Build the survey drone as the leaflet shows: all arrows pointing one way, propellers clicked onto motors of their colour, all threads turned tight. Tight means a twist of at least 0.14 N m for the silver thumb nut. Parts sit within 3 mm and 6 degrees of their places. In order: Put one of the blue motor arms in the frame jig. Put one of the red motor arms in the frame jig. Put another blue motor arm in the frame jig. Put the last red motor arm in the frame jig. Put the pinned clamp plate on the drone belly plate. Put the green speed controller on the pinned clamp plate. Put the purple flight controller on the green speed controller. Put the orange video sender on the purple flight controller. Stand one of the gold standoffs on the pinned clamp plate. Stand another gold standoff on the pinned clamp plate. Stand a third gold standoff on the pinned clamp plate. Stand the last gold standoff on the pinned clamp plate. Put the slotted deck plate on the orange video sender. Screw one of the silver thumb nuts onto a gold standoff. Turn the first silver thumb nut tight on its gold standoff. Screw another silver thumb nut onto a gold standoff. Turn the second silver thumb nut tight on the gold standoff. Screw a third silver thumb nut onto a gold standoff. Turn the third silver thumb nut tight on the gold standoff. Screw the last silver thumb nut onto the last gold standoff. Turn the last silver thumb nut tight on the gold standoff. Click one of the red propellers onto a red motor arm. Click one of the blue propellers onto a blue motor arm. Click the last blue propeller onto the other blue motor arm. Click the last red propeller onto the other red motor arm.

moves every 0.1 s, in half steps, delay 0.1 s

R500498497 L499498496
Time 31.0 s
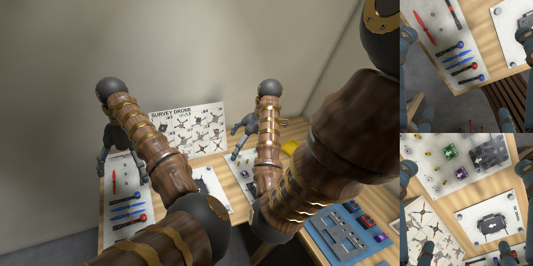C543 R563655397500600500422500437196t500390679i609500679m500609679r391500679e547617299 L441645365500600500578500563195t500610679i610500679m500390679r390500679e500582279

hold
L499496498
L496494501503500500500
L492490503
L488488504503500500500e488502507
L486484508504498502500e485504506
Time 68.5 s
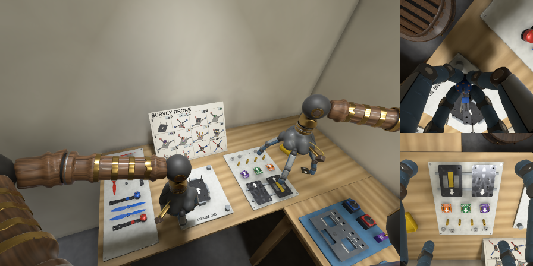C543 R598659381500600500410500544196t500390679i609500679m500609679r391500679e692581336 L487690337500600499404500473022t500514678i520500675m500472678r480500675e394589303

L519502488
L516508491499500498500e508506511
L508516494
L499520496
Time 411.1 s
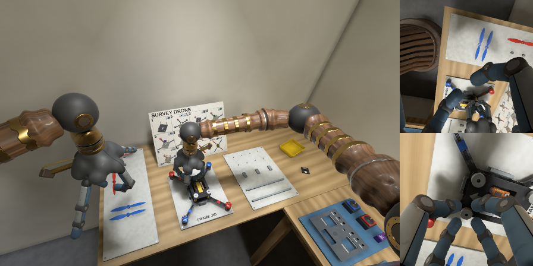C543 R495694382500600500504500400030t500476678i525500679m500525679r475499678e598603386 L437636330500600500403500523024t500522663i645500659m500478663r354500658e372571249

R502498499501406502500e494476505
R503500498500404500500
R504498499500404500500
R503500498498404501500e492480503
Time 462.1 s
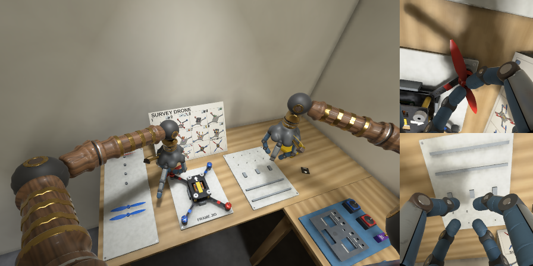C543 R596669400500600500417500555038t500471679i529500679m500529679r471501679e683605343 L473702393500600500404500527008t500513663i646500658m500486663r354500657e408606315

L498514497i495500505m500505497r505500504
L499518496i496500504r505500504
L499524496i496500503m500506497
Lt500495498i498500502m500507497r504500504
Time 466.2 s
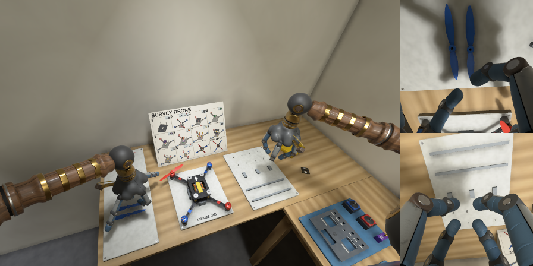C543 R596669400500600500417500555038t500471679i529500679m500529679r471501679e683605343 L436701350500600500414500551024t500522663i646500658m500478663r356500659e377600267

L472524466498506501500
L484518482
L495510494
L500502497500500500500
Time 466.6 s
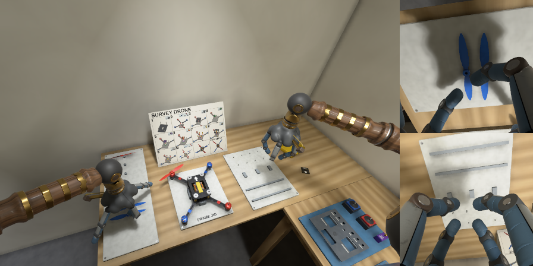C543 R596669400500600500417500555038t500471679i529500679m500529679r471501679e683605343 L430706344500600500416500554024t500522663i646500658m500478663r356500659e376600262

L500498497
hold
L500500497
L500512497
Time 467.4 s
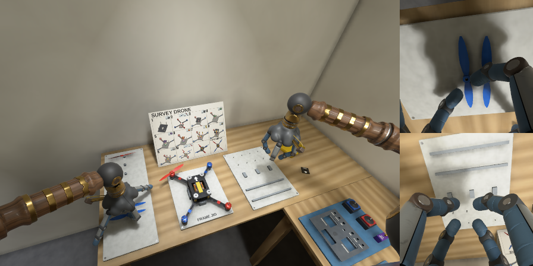C543 R596669400500600500417500555038t500471679i529500679m500529679r471501679e683605343 L430713344500600500416500554024t500522663i646500658m500478663r356500659e377605263

L500520497
L500508497
hold
Lm500499501
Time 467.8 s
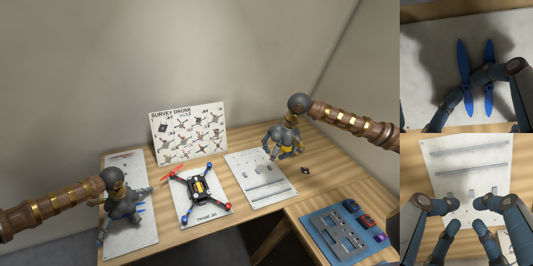C543 R596669400500600500417500555038t500471679i529500679m500529679r471501679e683605343 L430716344500600500416500554022t500521662i646500658m500479662r356500659e378606263

L499504498t500501501
Lt500499501m500501501
Lt500496501m500504501
hold
Lt500496501m500504501
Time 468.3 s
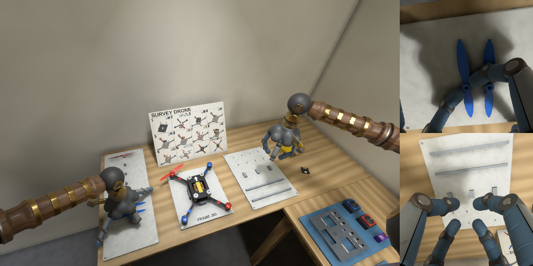C543 R596669400500600500417500555038t500471679i529500679m500529679r471501679e683605343 L430716344500600500416500554015t500517662i646500658m500483662r356500659e378606263

Lt500496501m500504501
L500504497
Lt500501500m500500499r499500499
Lt500499498i496500503m500503497r502500502
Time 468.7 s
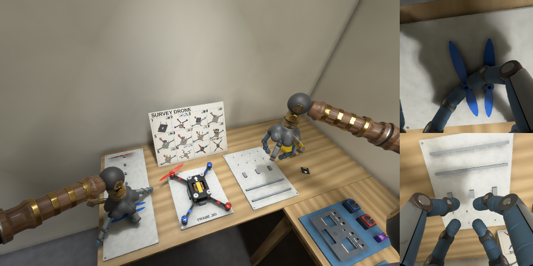C543 R596669400500600500417500555038t500471679i529500679m500529679r471501679e683605343 L430716344500600500416500554010t500515662i646500658m500485662r356500659e378606263

Li493500506r506500505
L499496498i492500506m500503499r508500506
L500488497t500499500i492500506r508500506
L500482497i492500506
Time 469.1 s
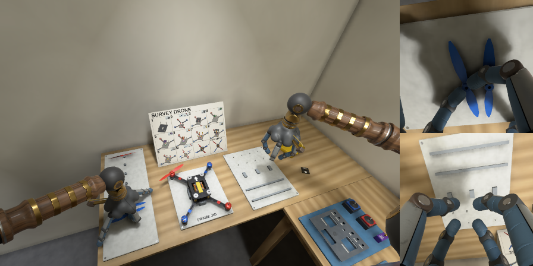C543 R596669400500600500417500555038t500471679i529500679m500529679r471501679e683605343 L430716344500600500416500554011t500515661i638500664m500485661r365500667e377606263

L498482497i492500505r502500502
L499488498t500498499i492500505r499500499
Li492500505
Li492500505r499500499
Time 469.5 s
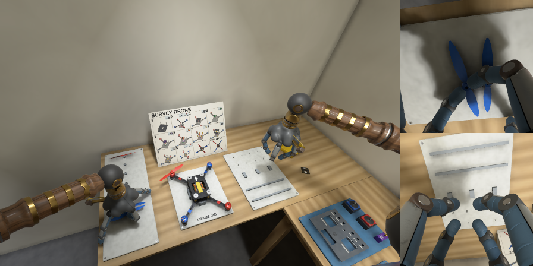C543 R596669400500600500417500555038t500471679i529500679m500529679r471501679e683605343 L430713344500600500416500554010t500515662i628500670m500485662r368500669e377604262

Li493500504m500503498r504500502
Lr505500503
L503492498r505500503
L508484497500502500500r505500503
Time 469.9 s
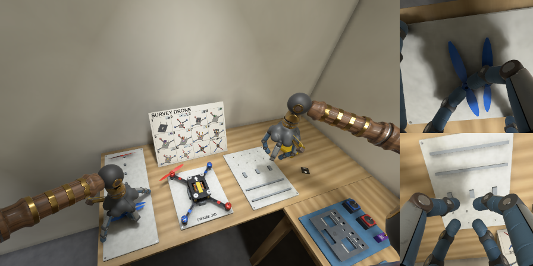C543 R596669400500600500417500555038t500471679i529500679m500529679r471501679e683605343 L430713344500600500416500554010t500515662i622500674m500485662r372500671e377604262

L518474494500508500500
L530466493500514500500
L549462489500520500500r503500501
L566464485498526501500e506478538
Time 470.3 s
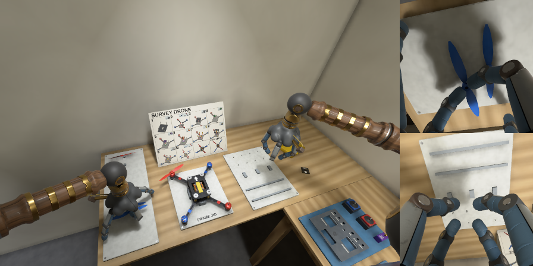C543 R596669400500600500417500555038t500471679i529500679m500529679r471501679e683605343 L437706343500600500422500562010t500515662i622500674m500485661r376500673e377600265

L582466483498534501500e511478552
L596466481497540500500r501500501e517482562
L602470479499542498500e523488568
L604474479499544498500
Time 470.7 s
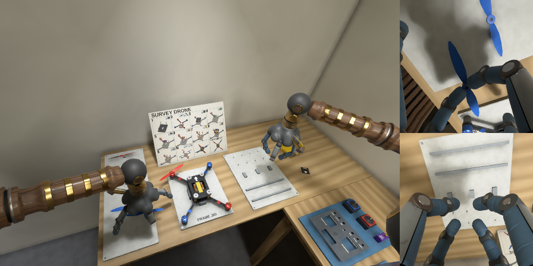C543 R596669400500600500417500555038t500471679i529500679m500529679r471501679e683605343 L457699339499600499443500582010t500515662i622500674m500485661r378500674e380596277

L604478479499544498500
L603480478497542500500
L602486479499542498500
L597492480499540498500
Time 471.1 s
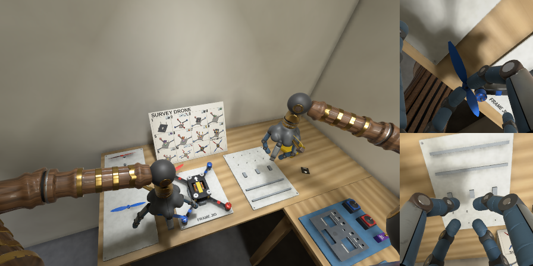C543 R596669400500600500417500555038t500471679i529500679m500529679r471501679e683605343 L480695335499600499473501596010t500515662i622500674m500485661r379500675e389596295

L581498482499534498500
L564502485499528498500
L542508489500518500500
L522512493500510500500
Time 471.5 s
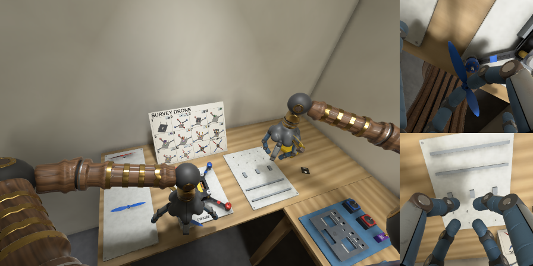C543 R596669400500600500417500555038t500471679i529500679m500529679r471501679e683605343 L495695332498600498494502600010t500515662i622500674m500485661r379500675e399598308

L509508496
L500502497500500497500
hold
hold
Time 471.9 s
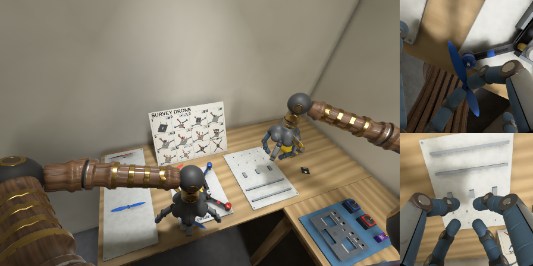C543 R596669400500600500417500555038t500471679i529500679m500529679r471501679e683605343 L496697332499600498496502600010t500515662i622500674m500485661r379500675e400599308

L494504505503500500500
L485510514506500501500
L480516517507500500500
L479518518507500500500
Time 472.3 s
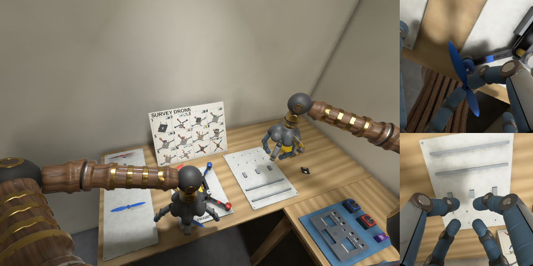C543 R596669400500600500417500555038t500471679i529500679m500529679r471501679e683605343 L494699335499600501496499600010t500515662i622500674m500485661r379500675e398600307

L486512511504500499500
L495506504
L499504498
L500504497
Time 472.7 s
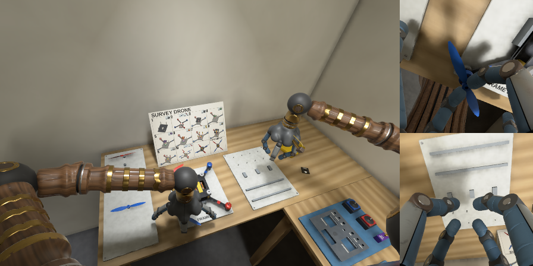C543 R596669400500600500417500555038t500471679i529500679m500529679r471501679e683605343 L492701337499600503496497600010t500515662i622500674m500485661r379500675e398601306

L500506497
L499510498
L498510497
L498508497
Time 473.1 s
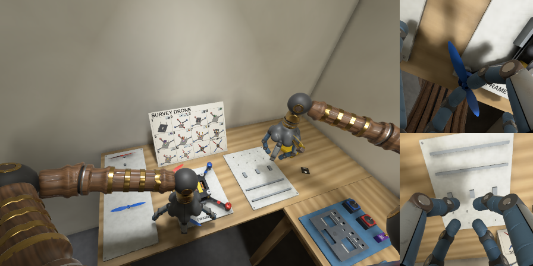C543 R596669400500600500417500555038t500471679i529500679m500529679r471501679e683605343 L492703337499600503496497600010t500515662i622500674m500485661r379500675e398602306

L499504498
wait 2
Lm501502499
Lt500499500m500501500
Lt500501500m500499500
Lt500502500
Lt500503500m500498500
Lt500503500m500497500
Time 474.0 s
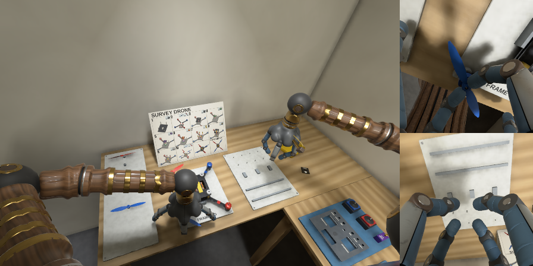C543 R596669400500600500417500555038t500471679i529500679m500529679r471501679e683605343 L492704337499600503496497600013t500517662i622500674m500484661r379500675e398602305

hold
Li507500496m500497500r493500496
Lt500501501i515500491m500498501r485500490
L500496497t500501501i516500490m500498501r484500490
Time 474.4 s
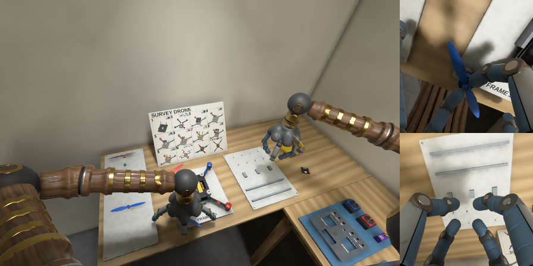C543 R596669400500600500417500555038t500471679i529500679m500529679r471501679e683605343 L492704337499600503496497600019t500519662i628500671m500481662r373500672e398602305

L500492497497500500500i515500490r485500489
L499490498496500498500i511500492r489500491
L499492498496500498500t500501500i507500494
Li504500497r491500492
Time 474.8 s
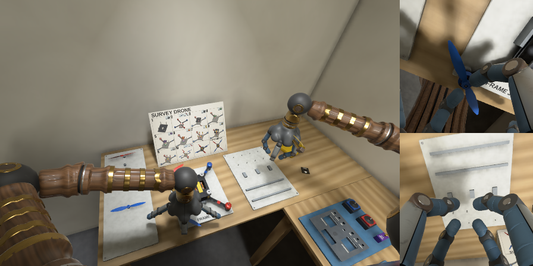C543 R596669400500600500417500555038t500471679i529500679m500529679r471501679e683605343 L492702337500600501496499600021t500520663i643500660m500480662r361500664e398601306

L500498497i503500497
hold
Lt500495500i502500498m500504500r497500497
hold
